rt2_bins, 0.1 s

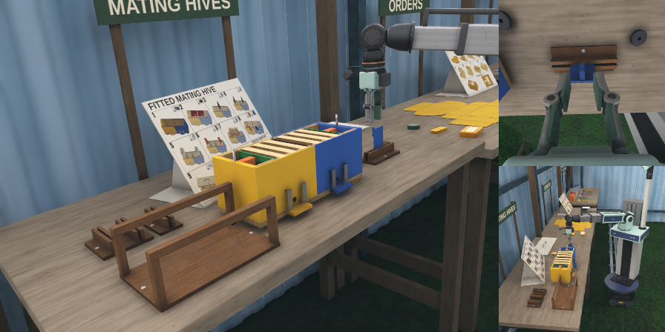R 590 -358 129, 0 0 -100, -88 -48 0, 30. Camera 1206 748 408, -19 -93 -31, -97 23 -10

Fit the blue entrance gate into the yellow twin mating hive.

0 128 128 120 128 128 128 176
